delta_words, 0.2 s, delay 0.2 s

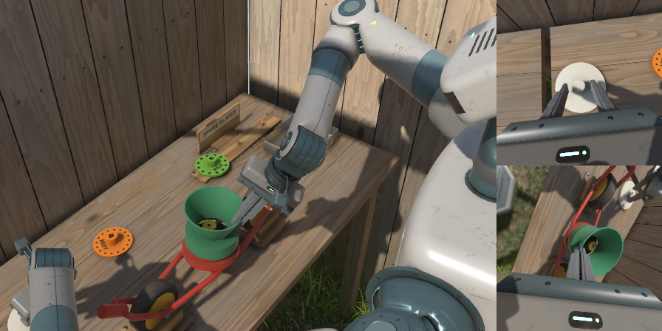R -23 885 853, -48 87 14, -83 -50 26, 2. L -469 1046 736, -39 88 26, 57 0 82, 56. Base. Camera 1087, 0 65 76, 100 0 0

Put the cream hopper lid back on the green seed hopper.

R left 9 down 6 away 2 tipnear 1 tipright 4 close 2 L left 5 down 11 away 4 tipaway 0 B500500500
